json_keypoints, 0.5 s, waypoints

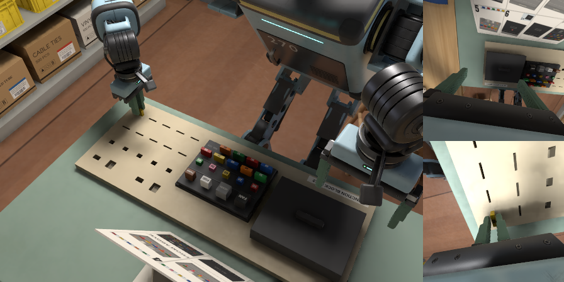R 466 -295 42, 0 0 -100, 99 11 0, 14. L 555 332 285, 0 0 -100, 0 -100 0, 110. Camera 941 368 819, -49 -42 -76, -61 79 -3
{"right": {"points": [466.3, -295.5, 162.3, 449.2, -297.4, 42.3, 482.7, -293.6, 42.2]}, "left": {"points": [554.7, 332.6, 405.4, 554.6, 267.1, 285.7, 554.6, 397.1, 285.1]}}

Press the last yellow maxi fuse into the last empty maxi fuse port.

{"right": {"points": [467.0, -295.4, 157.2, 457.0, -296.5, 37.2, 476.9, -294.4, 37.2]}}
